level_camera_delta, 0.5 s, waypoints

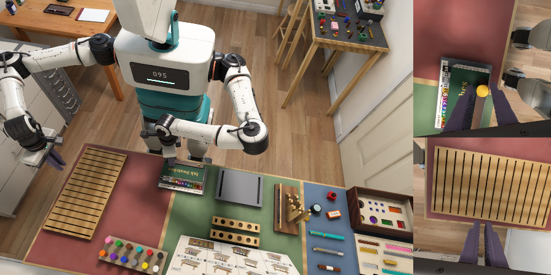R -510 875 397, 0 100 0, -21 0 -98, 10. L -100 947 471, 0 100 0, -15 0 99, 33. Base. Camera 1032, 5 85 53, 100 -5 0

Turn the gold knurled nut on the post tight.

R500500500 L500500500499373501500 B500500500
